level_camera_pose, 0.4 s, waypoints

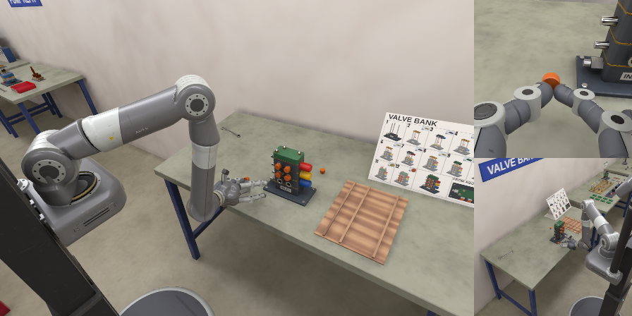R -69 779 895, 51 34 79, 84 3 -55, 0, tips 0 -12 176, 30 102 174, 0 11 178, -30 95 176. Base. Camera 860, -7 59 81, 99 12 0
R483695474551534579584503445000t500500500i500500500m500500500r500500500 B500500500

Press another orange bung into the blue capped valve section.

R512697455560502580580500440000t500527484i500506496m500458472
